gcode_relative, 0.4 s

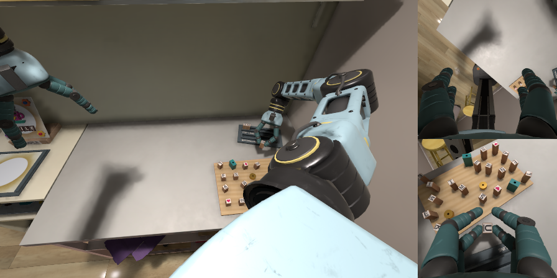R 244 -560 905, -16 60 -78, 97 25 -1, 13, tips 19 -15 131, 19 15 131, -19 15 131, -19 -15 131. L 514 -31 1225, 0 0 -100, 0 -100 0, 112, tips 19 66 131, 19 -66 131, -19 -66 131, -19 66 131. Base. Camera 106 -61 1458, 44 -48 -76, -74 -68 0

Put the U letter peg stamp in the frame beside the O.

T1 G91 G1 X29.5 Y-24.9 Z0.0 A0.1 B0.2 C-16.9 S13.5
T1 M100 (ring) 0.0 1.0 -0.6
